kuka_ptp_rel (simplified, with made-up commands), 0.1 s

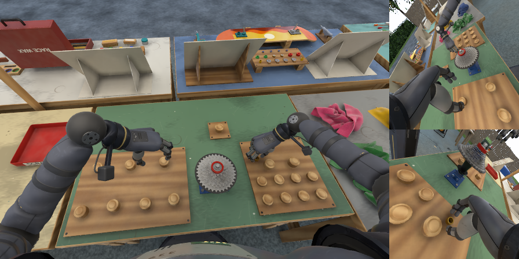R joints 28 49 -46 74 96 -73 -98, 439 -307 25, 0 0 -100, -19 98 0, 32, tips 15 23 125, 24 70 125, 6 70 125, -10 40 66, -21 39 60. L joints 18 33 -27 132 -120 89 161, 367 99 224, 0 0 -100, -29 96 0, 60, tips 15 -9 124, 24 -84 125, 6 -84 125, -10 -41 66, -21 -39 60. Torso joints 848. Base. Head -5 55. Camera 122 -6 720, 57 -5 -82, -8 -100 0

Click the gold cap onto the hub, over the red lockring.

R: PTP_REL {A1 0.03, A2 -0.28, A3 -0.03, A4 -0.60, A5 -0.05, A6 0.02, A7 -0.41}
R: GRIP(32.4)
L: GRIP(60.2)
